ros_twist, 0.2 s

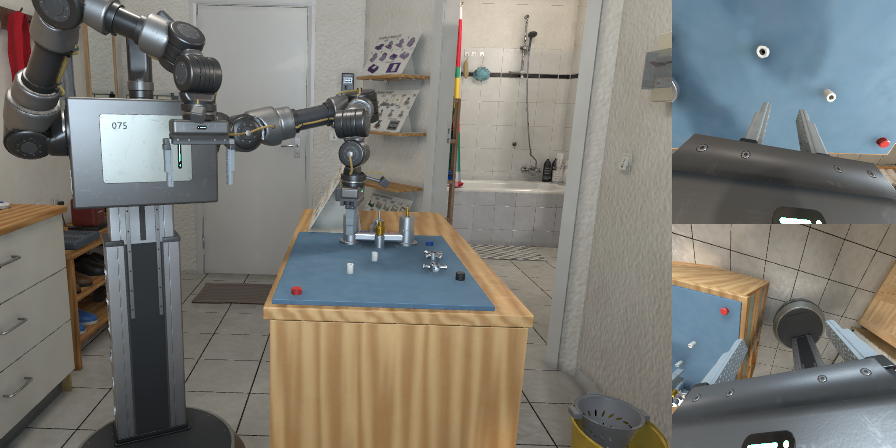R 453 62 1144, 0 0 -100, 0 -100 0, 110. L 289 505 971, -1 -1 -100, 78 -62 0, 37. Base. Camera 1547 -173 1292, -87 44 -21, 44 90 3

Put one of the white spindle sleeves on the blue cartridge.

right_twist: {linear: {x: 0.000, y: 0.000, z: 0.000}, angular: {x: 0.00, y: 0.00, z: 0.00}}
right_gripper: {position: 0.110}
left_twist: {linear: {x: 0.095, y: -0.046, z: -0.026}, angular: {x: 0.00, y: 0.00, z: 0.00}}
left_gripper: {position: 0.037}
cmd_vel: {linear: {x: 0.000, y: 0.000}, angular: {z: 0.00}}
